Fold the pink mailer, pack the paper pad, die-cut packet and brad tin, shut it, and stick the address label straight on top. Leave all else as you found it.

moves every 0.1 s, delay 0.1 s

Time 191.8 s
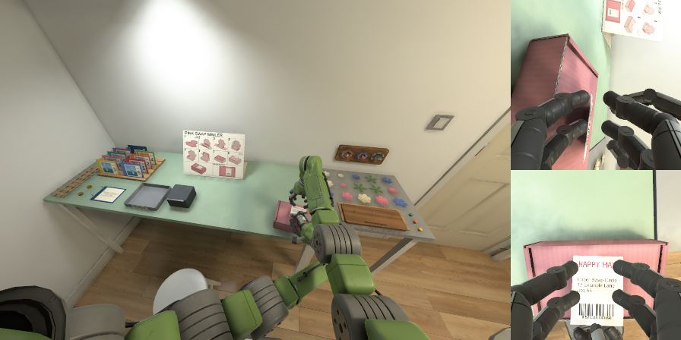C541 R555669385502600507596500472036t519474647i518526647m482526647r482474647e551609303 L547673365469532590500406534013t518515646i518485647m482484647r482514646e503627274

L497498497
hold
hold
hold
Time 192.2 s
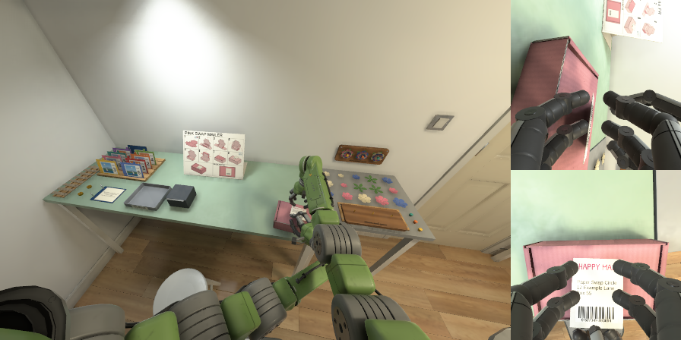C541 R555669385502600507596500472036t519474647i518526647m482526647r482474647e551609303 L547673365469532589500406534013t518515646i518485647m482485646r482514646e502628273

L501499500500498500500
L501497501500495500500
L501497502
R499500499 L500498502
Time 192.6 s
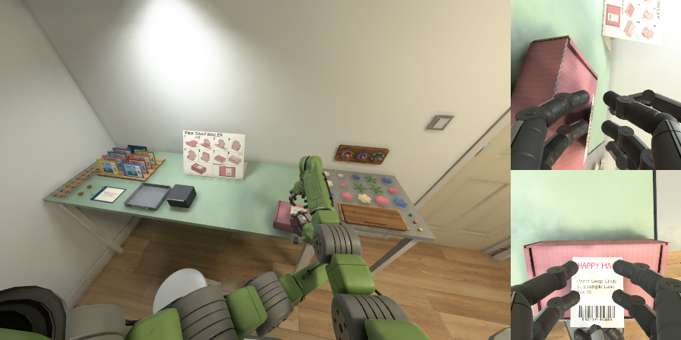C541 R555669385502600507596500472036t519474647i518526647m482526647r482474647e551609303 L547672365465532588499406534013t518515646i518485647m482485646r482514646e506623275

R498506498 L499501500497500500500
R497512497499500500500 L499501499495500501500
R498519496498500500500 L498503498494500502500
R499522496498500501500 L498503498493500501500
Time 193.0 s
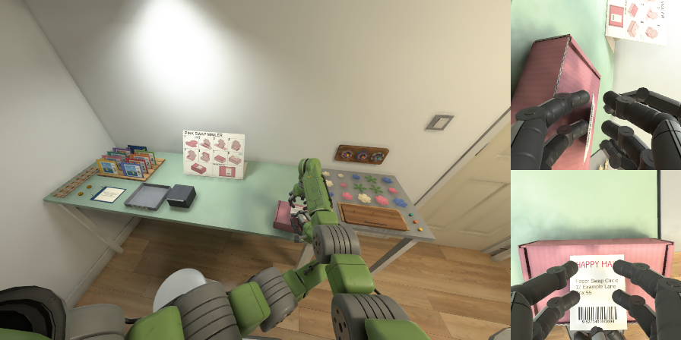C541 R555673384502600506596500472036t519474647i518526647m482526647r482474647e551610303 L548673366465536586500408538013t518515646i518485647m482485646r482514646e508620277

R499520497497500501500 L498503498494500501500
R499515498497500501500 L498502499495500501500
R499509499498500501500
R499507498498500500500 Lm500501500
